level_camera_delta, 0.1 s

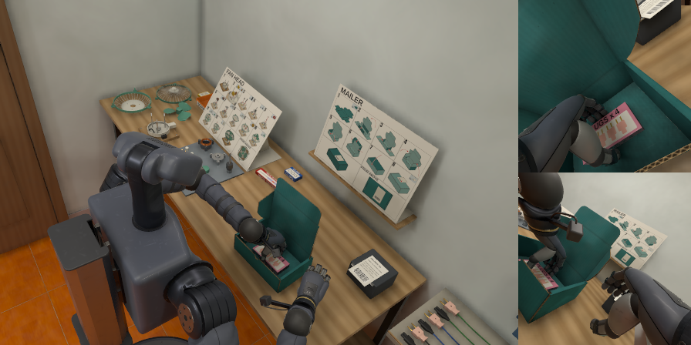R 257 1093 748, 23 81 54, 32 -59 74, 57, tips 15 11 124, 21 83 125, 4 83 126, -12 83 122, -27 85 109. L 158 1188 917, 0 100 -1, -76 -1 -65, 65, tips 15 -7 124, 21 -87 126, 4 -86 126, -13 -87 122, -27 -88 110. Base. Camera 1211, 6 66 75, 100 -9 0

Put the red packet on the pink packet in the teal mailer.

R500500500500500500501t500500500i500500500m499501500r500500500 L497467500500500500501t500500500i500499500m500500500r500500500l500499499 B500500500
